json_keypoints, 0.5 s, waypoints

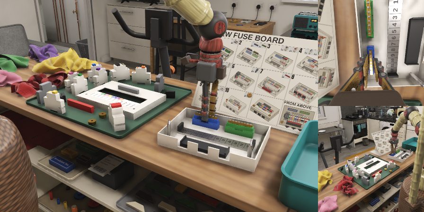R 699 -227 50, 1 0 -100, -93 -37 -1, 13. Base. Camera 25 -811 480, 58 70 -42, 77 -63 0
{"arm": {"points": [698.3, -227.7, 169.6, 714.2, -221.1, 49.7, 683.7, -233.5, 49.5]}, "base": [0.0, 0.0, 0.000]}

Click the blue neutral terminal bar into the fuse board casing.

{"arm": {"points": [698.9, -228.0, 170.9, 712.1, -222.8, 50.9, 687.0, -233.0, 50.8]}, "base": [0.0, 0.2, 0.000]}
